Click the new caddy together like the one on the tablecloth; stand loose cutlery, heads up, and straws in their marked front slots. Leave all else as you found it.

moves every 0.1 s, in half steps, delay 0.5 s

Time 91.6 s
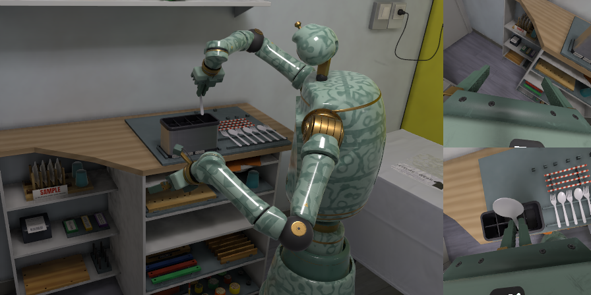C525 R484635655476584549588499547008e536586690 L466673555436556553564500577110e558669490

R481500487
hold
hold
hold
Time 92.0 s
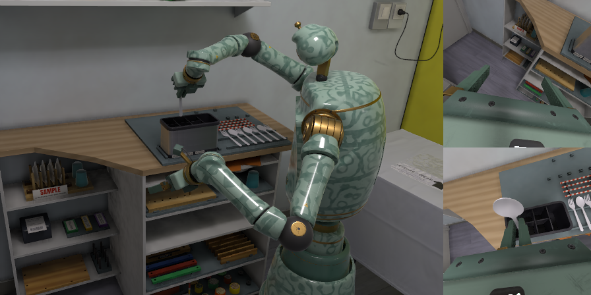C525 R468634645470574560589499546008e531587668 L466673555436556553564500577110e558669490

R500516500
R500536502
R500556502498500500500
R498568502496500499500
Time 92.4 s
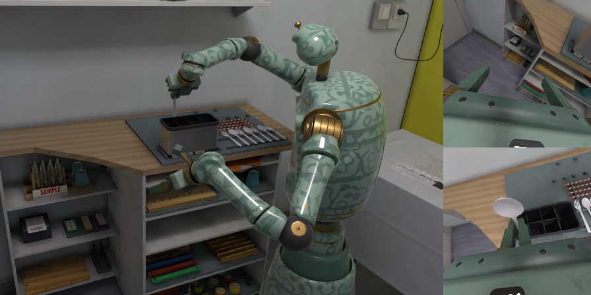C525 R465634643468572561588500547008e530588664 L466672555436556553564500577110e558669490

R499572504495500497500
R497570505493500497500
R497566505493500497500
R499558504493500495500
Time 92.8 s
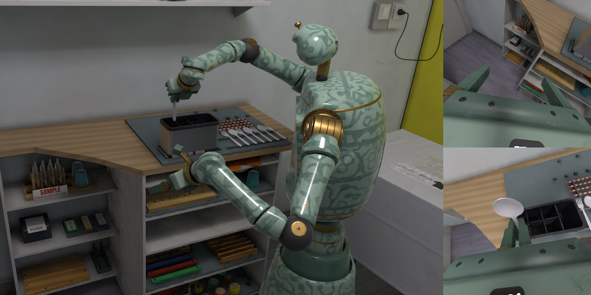C525 R465641643468573561588500547008e529592666 L466673555436556553564500577110e558669490

R501548504493498497500
R501536504494498499507
R500520502496500499500
R500506500
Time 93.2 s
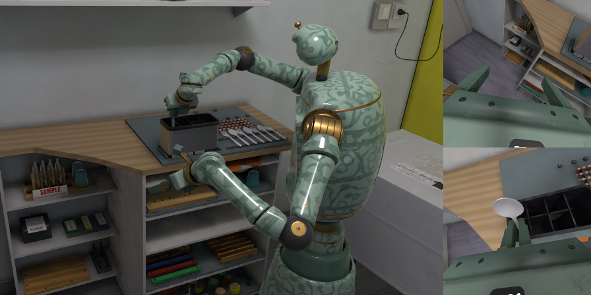C525 R464657644470576558588500547008e526601669 L466673555436556553564500577110e558669490

hold
R502496498
R506484491
R513470481
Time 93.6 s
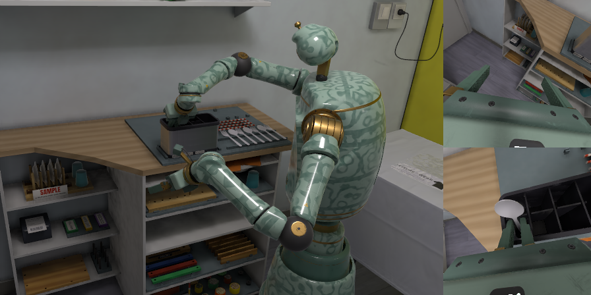C525 R464665645471579554588500547015e524606671 L466672555436556553564500577110e558669490

R522462477
R531462482495500497500
R542474498488500492500
R556488518482500489509
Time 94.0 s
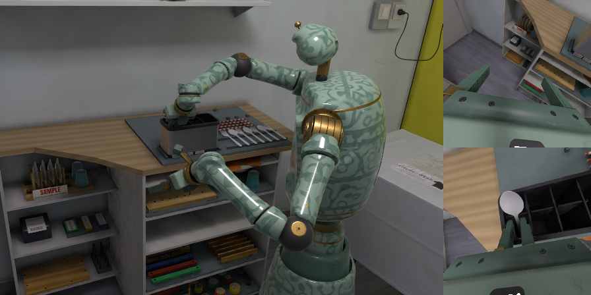C525 R464664644471579554588500547015e524605670 L466673555436556553564500577110e558669490

R575496532475500486500
R587498540468500484500
R594500543466502482500
R596500543468502482500
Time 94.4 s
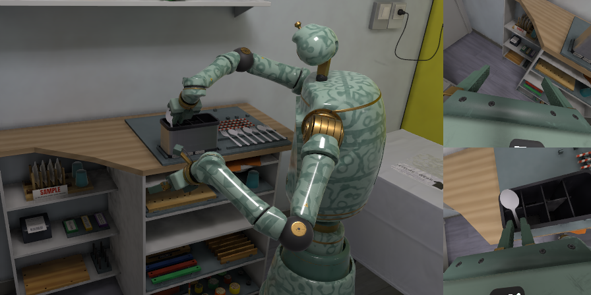C525 R471657641473582551588500547015e526599672 L466673555436556553564500577110e558669490

R596498543468500480500
R596498543466500480500e555540604
R596498543466500480500e561546596
R592502543468500480500e570546590
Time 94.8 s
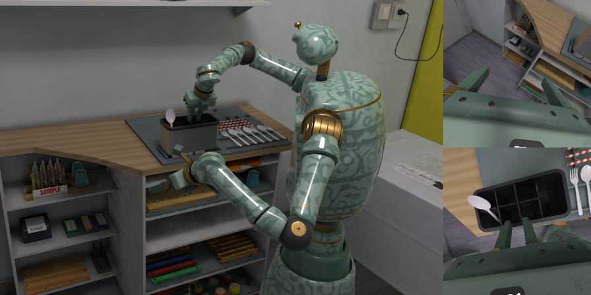C525 R489656649482593531588501547024e532599696 L466672555436556553564500577110e558669490

R580512548468500480500e577554583
R567526550468500480500e584556575
R550542558468500482500
R536556562468500482500
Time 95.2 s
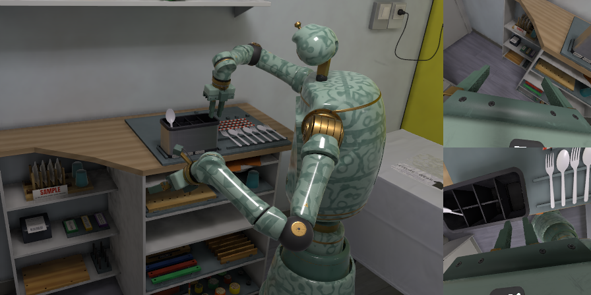C525 R509655658495600507588501547024e544607719 L466673555436556553564500577110e558669490

R531562565468500482500
R529562564468500482500
R524560563468502484500
R521556557473500485500
